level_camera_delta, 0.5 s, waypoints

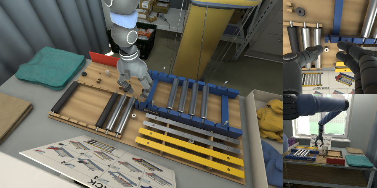R -18 491 372, 11 99 -4, 94 -11 -31, 32, tips 0 -28 177, 15 27 178, -15 27 178. Base. Camera 653, 0 81 59, 100 0 0

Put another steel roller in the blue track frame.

R334520498492501477499t500500500i500499500m500500500 B500500500
